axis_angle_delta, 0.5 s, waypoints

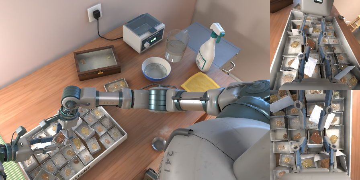R 515 140 805, 2 41 -91, 100 -4 1, 56. L 514 194 823, -21 -83 -52, -98 15 15, 34. Base. Camera 66 209 1656, 39 -43 -81, -71 -71 3

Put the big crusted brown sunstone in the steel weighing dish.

right position: 0.1 -0.1 0.0; rotation: -0.12 0.12 -0.99 0.5; gripper: 4.1
left position: 0.0 0.0 0.0
base: 0.0 0.0 0.0
